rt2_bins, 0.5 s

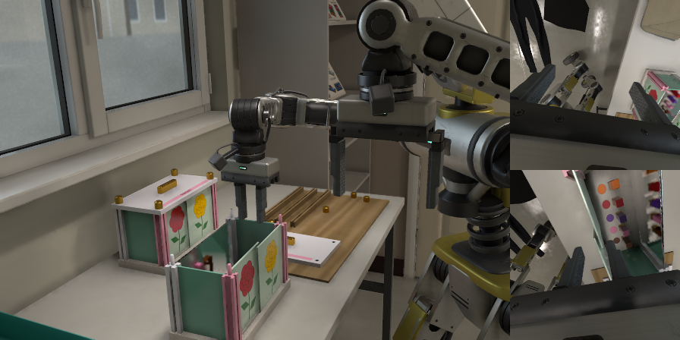R 465 -86 252, 0 0 -100, 70 -71 0, 33. L 380 301 413, 0 0 -100, 71 -71 0, 110. Base. Camera 686 859 626, -23 -93 -28, -97 25 -4

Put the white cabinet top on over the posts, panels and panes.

0 78 74 135 128 129 54 177 128 128 128 128 128 128 0 128 128 128
